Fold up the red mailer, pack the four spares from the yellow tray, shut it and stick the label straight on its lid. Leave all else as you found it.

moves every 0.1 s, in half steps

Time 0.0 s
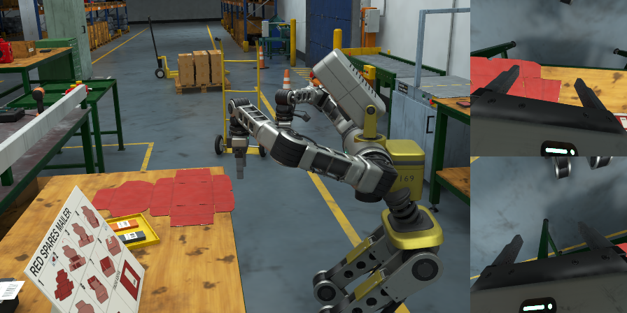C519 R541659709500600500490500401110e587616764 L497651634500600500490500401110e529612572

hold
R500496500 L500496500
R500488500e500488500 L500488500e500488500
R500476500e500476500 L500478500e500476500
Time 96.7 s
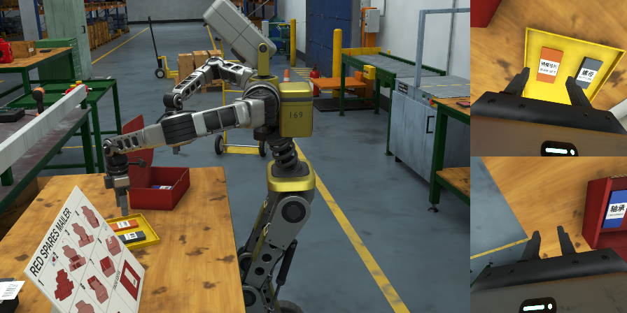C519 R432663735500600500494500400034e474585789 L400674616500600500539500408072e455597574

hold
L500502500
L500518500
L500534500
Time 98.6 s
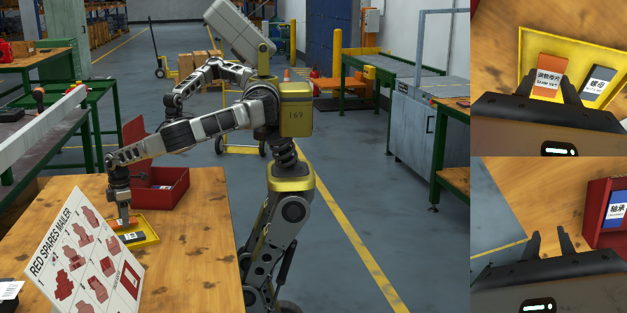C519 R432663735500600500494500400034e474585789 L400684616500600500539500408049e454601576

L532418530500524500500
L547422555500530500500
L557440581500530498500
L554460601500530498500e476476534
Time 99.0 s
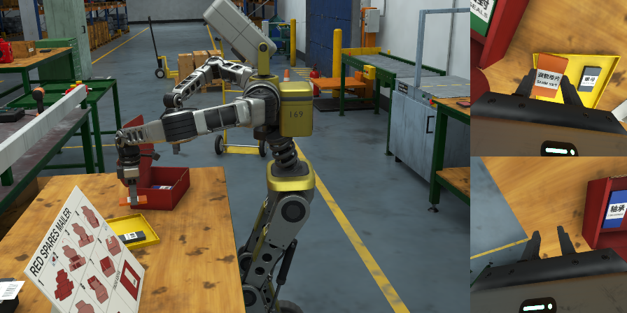C519 R432663735500600500494500400034e474585789 L409668627500600500520500402049e455594574

L547476609500532500500
L539486610500532500500
L529490608500528500500
L520498601500526498500
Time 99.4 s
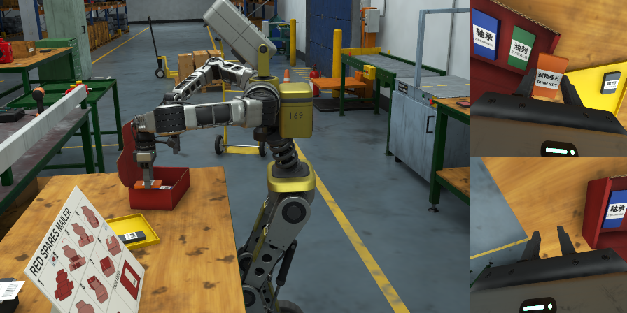C519 R432663735500600500494500400034e474586789 L418664651500600500497500400049e447592587

L514502589502522498500e470500570
L508506570502518500500
L505508552500514502500
L504508530
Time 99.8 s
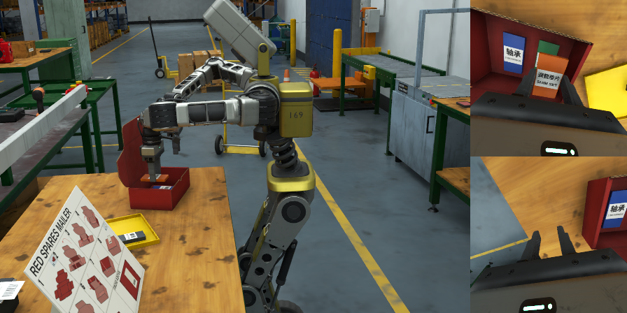C519 R432663735500600500494500400034e474585789 L420666666500600500483500401049e441593600

L501502510502502500500
hold
hold
L500520500
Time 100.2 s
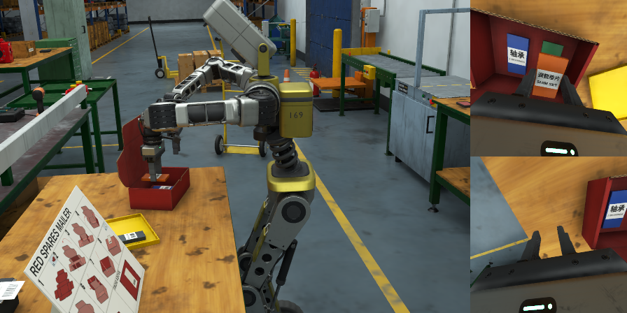C519 R432663735500600500494500400034e474585789 L420666668500600501482501402049e441593601

L500542500
L500550500
L498548500
L500552500
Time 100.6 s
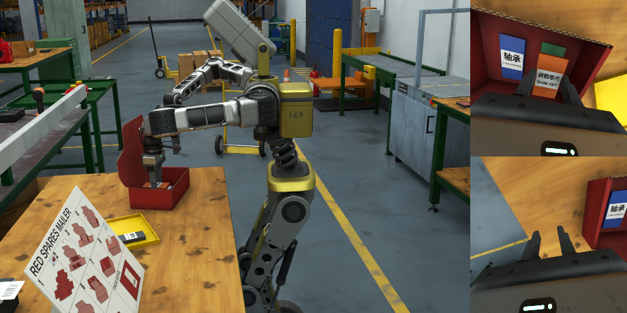C519 R432663735500600500494500400034e474585789 L420676668500600500482500402049e441599602

L500554500
L500542500e499518512
L500524500
L500510500
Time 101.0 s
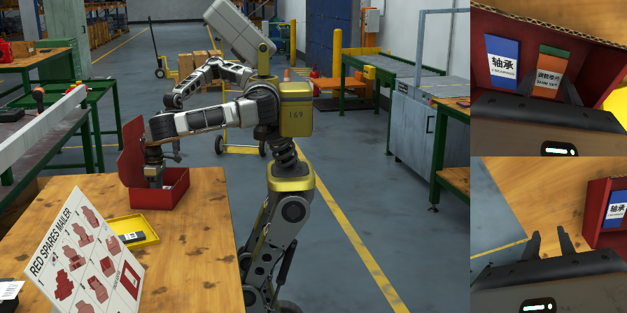C519 R432663735500600500494500400034e474585789 L420685668500600500482500402049e441603604

L500504500500500500515
hold
hold
hold
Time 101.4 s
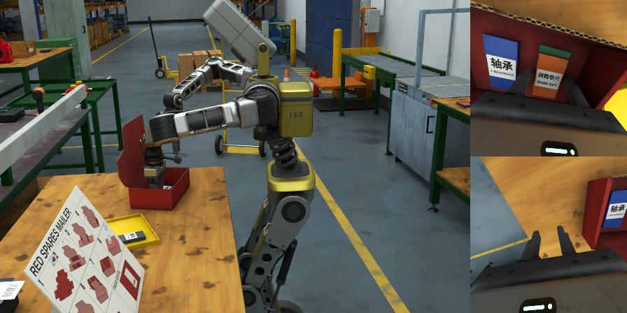C519 R432663735500600500494500400034e474585789 L420685668500600500482500402064e441603604

L500494500
L500474500
L500450500
L500436500
